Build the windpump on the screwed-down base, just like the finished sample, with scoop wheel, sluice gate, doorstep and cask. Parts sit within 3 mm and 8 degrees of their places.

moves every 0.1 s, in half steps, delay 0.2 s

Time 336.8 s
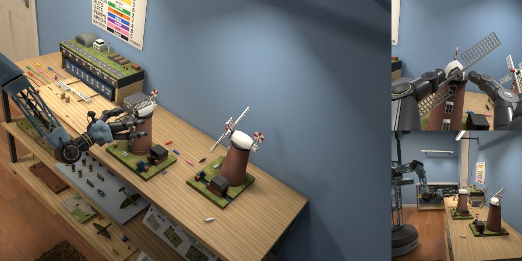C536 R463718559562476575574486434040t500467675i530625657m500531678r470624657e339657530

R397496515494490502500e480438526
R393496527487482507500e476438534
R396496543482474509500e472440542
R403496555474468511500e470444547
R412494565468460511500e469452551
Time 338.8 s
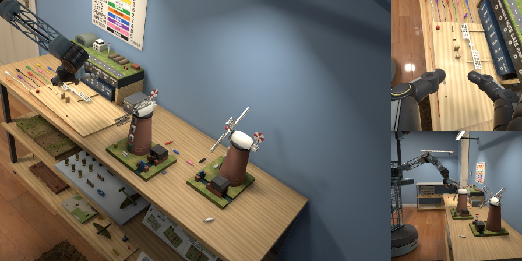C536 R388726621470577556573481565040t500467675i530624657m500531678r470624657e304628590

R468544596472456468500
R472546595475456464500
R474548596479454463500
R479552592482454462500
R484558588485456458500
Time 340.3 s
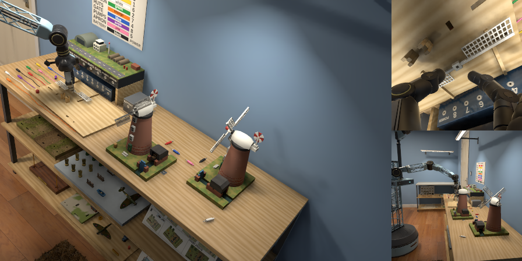C536 R377762673519598510478494597040t500467675i530624657m500531678r470624657e262654630

R501500497
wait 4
R499500498
hold
R499498498
hold
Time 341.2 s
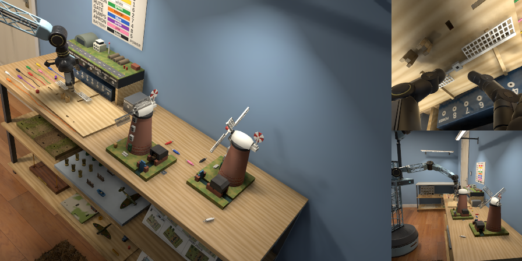C536 R377763673519598510478494597040t500467675i530624657m500531678r470624657e262655630

hold
R500504500
R500506500
R503512501
R503516503
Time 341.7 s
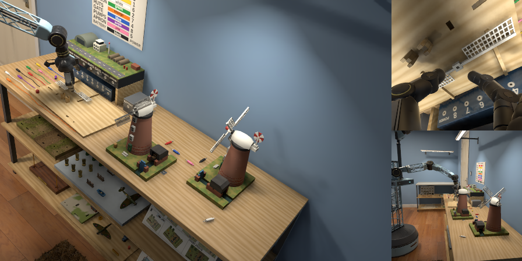C536 R377763673519598510478494597040t500467675i530624657m500531678r470624657e262655630

R503522503500498500500
R501524504
R501524504
R501520504
R501514504
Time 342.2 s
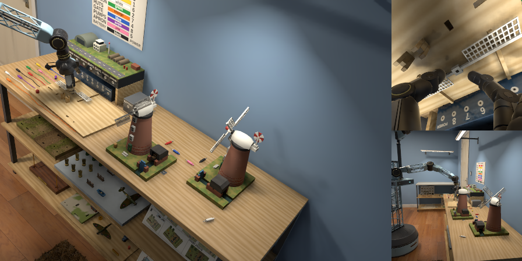C536 R378767674519598510477494597040t500467675i530624657m500531678r470624657e263658630

R501508502
hold
hold
Rt500502500m500497500
Rt500506500m500494500
Rt500509500m500491500
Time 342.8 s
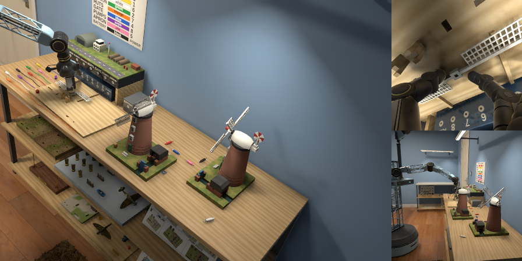C536 R378770674519598510477494597040t500467675i530624657m500531678r470624657e264660630

Rt500502500m500496499r500500501
Rt500511497i500495504m500483494r500496504
Rt500521492i500493506m500469486r500493506
Rt500528488i500493506m500461480r500493506
Rt500526489i500492506m500465482r500492506
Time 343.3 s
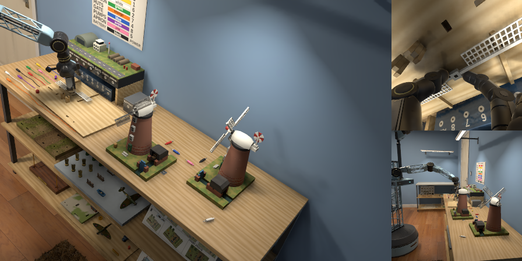C536 R378770674519598510477494597021t500475675i530622659m500519675r470623658e264660631

Rt500526489i500492506m500465482r500492506
Ri500492506r500492506
Rt500524490i500492505m500465483r500492505
Rt500523490i500492505m500466483r500492505
Rt500522491i500492505m500467484r500492505
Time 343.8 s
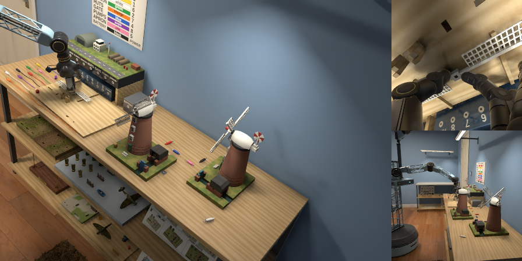C536 R378771674519598511477494597018t500477674i530611668m500518675r470611668e264660630

Rt500521492i500492505m500469485r500492505
R500496500t500520492i500493504m500470486r500493504
R500488500r500496502
R499478498t500519492m500471486
R499472498i500498501m500471487r500499500
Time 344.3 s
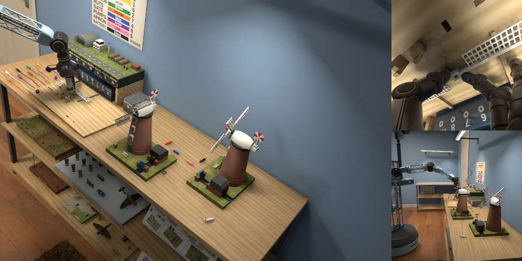C536 R378770675519598511477494597018t500477674i530599675m500518676r470600675e264660630

R500468500t500519493r500498500
R501470502m500472487r500498501
R500476500t500518493r500497501
R499484498
Rt500517493m500473487
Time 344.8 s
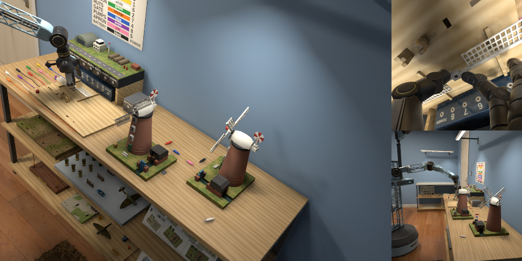C536 R378763675519598511477494597018t500477674i530597676m500519676r470597675e263656630

Rm500474488
hold
Rt500517494
R501494496
R502486489504502501500
R505470477509504501500
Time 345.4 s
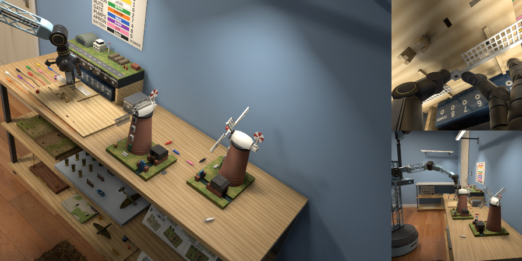C536 R378762674519598511477494597019t500477675i530597676m500519676r470595676e263655630

R506456462515506499500
R511440447519510500500t500516494m500475489
R516428431523512500500
R523422416528514501500
R527422408530514500500
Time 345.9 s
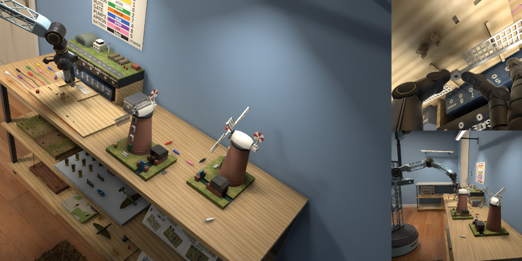C536 R380751666520596521482483597019t500477675i530597676m500518676r470595676e262644627

R533426401532516500500
R539432399532516500500
R546438395531516498500
R548440396531516498500
R552446395530516496500e551452429
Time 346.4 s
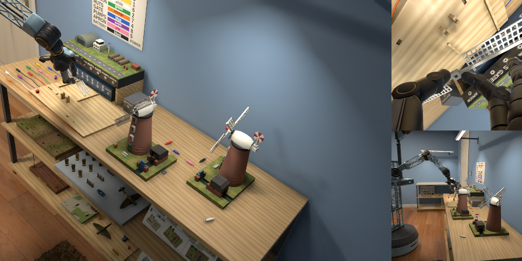C536 R388733642525587543495457590019t500477675i530597676m500518676r470595676e269619612

R558450395532514493500e555466432
R563456395532514493500e560478435
R565464397532516493500e562488434
R565474395531516491500e567500436
R567484394530516489500e571510437
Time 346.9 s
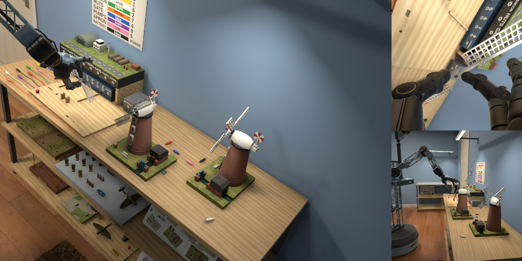C536 R403719616536571561503434575019t500477675i530597676m500518676r470595676e282607594

R570490393530516489500e576520437
R571500395530516489500e577532437
R574502396530516488500e579540436
R574504398529516486500e579546434
R579504400529516486500e578552432
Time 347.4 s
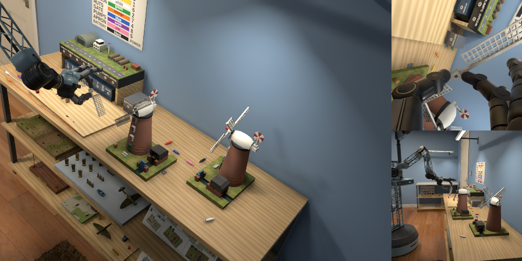C536 R421716589550550570507416554019t500477675i530597676m500518676r470595676e300610578

R583506403529516486500e575558429
R588504412528516484500e571564431
R589504420528516482500e565568433
R585504434524514483500e555566440
R578506449521514486500
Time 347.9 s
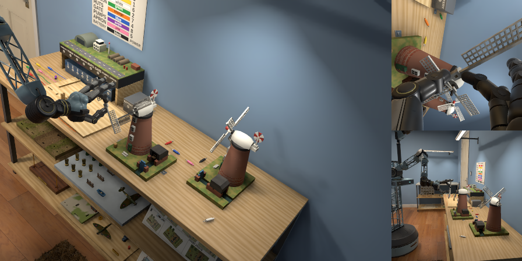C536 R443716565565525572501405532019t500477675i530597676m500518676r470595676e319623561

R563504469516510490500
R547502488512508492500
R531502498
R517502507
R510500509
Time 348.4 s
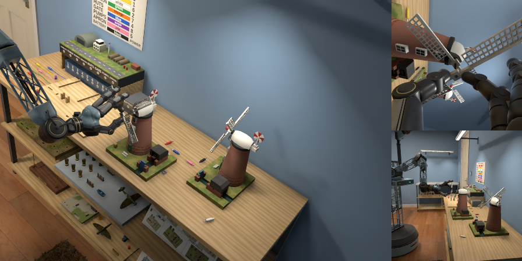C536 R460717555572508569494402517019t500477675i530597676m500518676r470595676e330637548

R503500508
R502500506
R501500502
R499500503
R499500503
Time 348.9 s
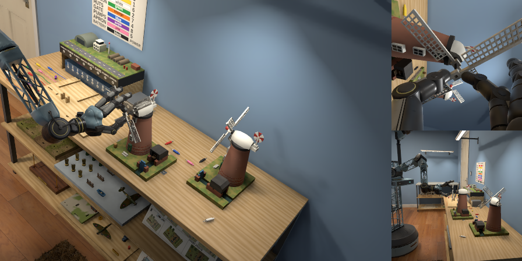C536 R462717557573508568494402517019t500477675i530597676m500518676r470595676e331639548

R499498503502500499500
R500500500
hold
hold
R503498501
